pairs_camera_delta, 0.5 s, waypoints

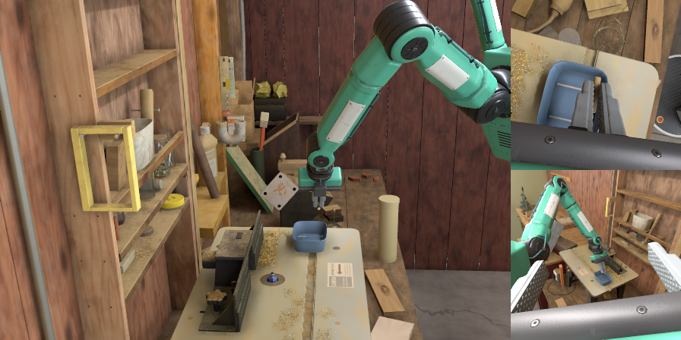R 630 -589 1810, -64 36 -68, -77 -38 52, 110. L 174 88 1558, 6 67 74, 100 -2 -6, 7. Camera 1069, -5 -94 -32

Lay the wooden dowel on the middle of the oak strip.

R: position x=+0 y=+0 z=+1 rotation rx=+0.0 ry=+0.0 rz=+0.1 | L: position x=+121 y=-1 z=+119 rotation rx=+1.0 ry=-17.1 rz=-5.2 grip=-7
